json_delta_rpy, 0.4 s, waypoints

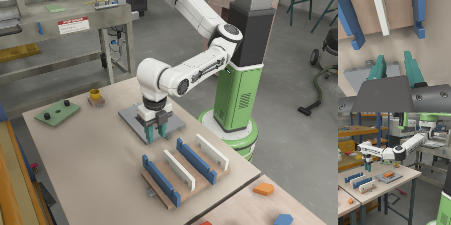R 526 487 106, 0 -1 -100, 96 28 0, 36. Base. Camera 691 1096 681, -26 -75 -61, -95 32 1

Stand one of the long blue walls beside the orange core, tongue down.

{"arm": {"position": {"x": 23.3, "y": 124.0, "z": -14.9}, "rotation": {"roll": 0.5, "pitch": 0.0, "yaw": 0.0}}}
